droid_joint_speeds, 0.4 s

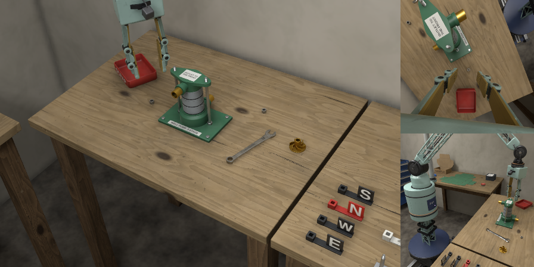R joints -11 42 91 0 46 -43, 860 157 141, 1 0 -100, -80 59 0, 65. Torso joints 145. Camera -50 -753 997, 58 48 -66, 58 -81 -8

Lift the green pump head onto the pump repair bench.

[0.14, -0.15, -0.06, 0.02, 0.22, 0.71, 0.27, 0.000]
